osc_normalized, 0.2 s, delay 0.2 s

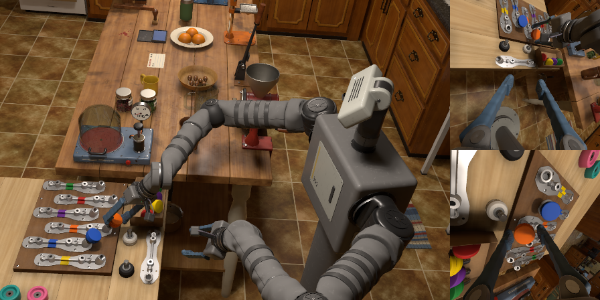R 694 -204 24, 56 -12 -82, 79 36 49, 55. L 484 10 122, 40 -59 -70, -45 -80 40, 53. Camera 712 994 1346, -22 -73 -65, -97 21 9

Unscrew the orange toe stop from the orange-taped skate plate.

[0.000, 0.000, 0.000, -0.006, 0.001, 0.005, 0.11, 0.000, 0.000, 0.000, 0.000, 0.000, 0.000, 0.14]
